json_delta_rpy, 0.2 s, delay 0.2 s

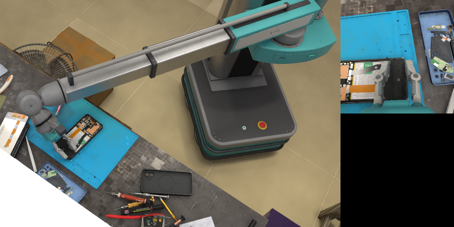R 436 -893 25, 57 48 -67, 65 -76 1, 27. Camera 982 -867 1227, -45 23 -86, 21 97 15

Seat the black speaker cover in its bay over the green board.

{"arm": {"position": {"x": -0.1, "y": -0.1, "z": 1.7}, "rotation": {"roll": 0.8, "pitch": -0.5, "yaw": 0.0}, "grip": 0.56}}
